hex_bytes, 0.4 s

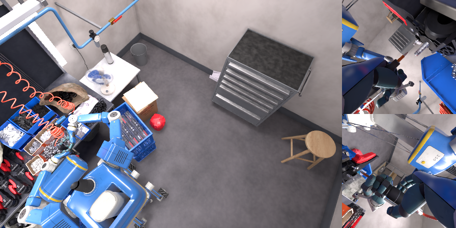R -831 1356 346, -73 22 -65, 67 0 -74, 55, tips 15 12 124, 21 82 125, 4 82 126. L -836 1411 399, 0 -4 100, -100 2 0, 0, tips 36 -64 102, 20 -36 70, 6 -34 70. Base. Camera 1559, -1 91 42, 100 1 0

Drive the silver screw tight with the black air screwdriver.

8008008008008008006B6800800800800800800800800800800800800800800800FFF800800800800800800800800800800800800
